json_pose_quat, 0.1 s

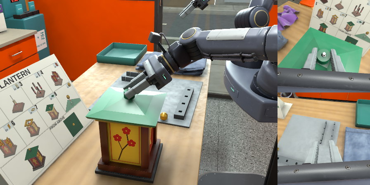R 351 -279 348, 71 2 -71, 3 -100 0, 24. L 549 320 247, 80 17 -57, 20 -98 0, 29. Base. Camera 480 995 582, 5 -89 -45, -100 -6 -1
{"right": {"position": [0.351, -0.279, 0.348], "rotation": [0.007, -0.924, -0.015, -0.382], "gripper": 0.024}, "left": {"position": [0.549, 0.320, 0.247], "rotation": [0.048, -0.881, -0.090, -0.461], "gripper": 0.029}, "base": [0.000, 0.000, 0.000]}

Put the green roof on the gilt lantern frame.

{"right": {"position": [0.351, -0.278, 0.348]}, "left": {"position": [0.549, 0.320, 0.244], "gripper": 0.056}}
